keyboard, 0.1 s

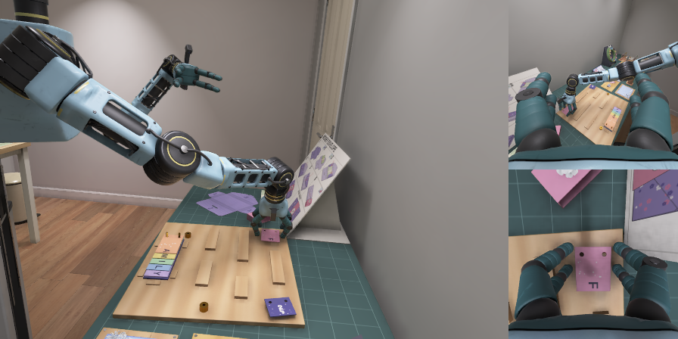R 84 448 871, 2 93 36, 100 0 -5, 54, tips 19 -35 131, 19 35 131, -19 38 131, -19 -40 131. L -171 28 995, 53 16 -83, -83 -8 -55, 112, tips 19 66 131, 19 -66 131, -19 -66 131, -19 66 131. Base. Camera 481, 2 29 96, 100 -7 0

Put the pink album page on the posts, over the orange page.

R> x11 thumb 0 6 -1 index 0 -10 -2 middle 0 -11 -1 ring 0 9 -1
